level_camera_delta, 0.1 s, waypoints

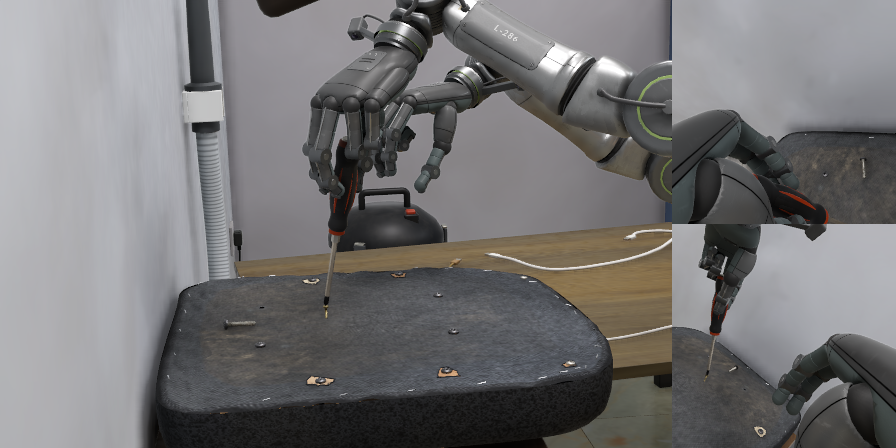R 84 298 1537, -33 87 -37, -78 -47 -42, 44, tips 18 24 148, 28 86 149, 8 86 149, -12 48 79, -26 47 71. L -3 256 1291, -9 99 -4, 67 9 74, 23, tips 18 -35 148, 28 -74 149, 7 -77 150, -12 -52 67, -26 -50 60. Camera 672, -1 23 97, 100 4 0

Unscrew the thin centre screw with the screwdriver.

R500501500499500500501t500500500m500501499r500500499l500500500 L493501496499523498502t500502500i500500500m500498500r500500500l501501501
